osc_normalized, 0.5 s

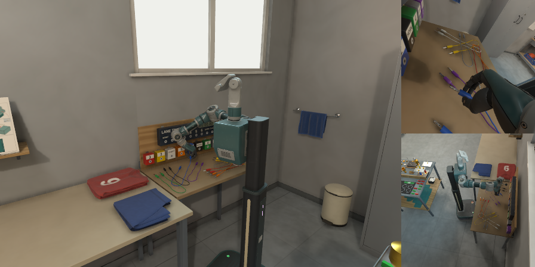R 526 -173 894, 15 -13 -98, -73 -68 -2, 10, tips 15 36 123, 24 61 125, 6 62 124, -10 43 56, -22 42 51. Base. Camera -601 1145 1556, 59 -76 -26, -79 -61 0

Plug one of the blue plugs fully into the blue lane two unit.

[0.116, -0.548, 0.189, 0.081, -0.205, 0.460, 1.00, 0.000, 0.000, 0.001, 0.000, 0.000, 0.000, 0.000, 0.000, 0.000, 0.000, 0.000, 0.000, 0.000, 0.000, 0.000, 0.000, 0.000, 0.000]
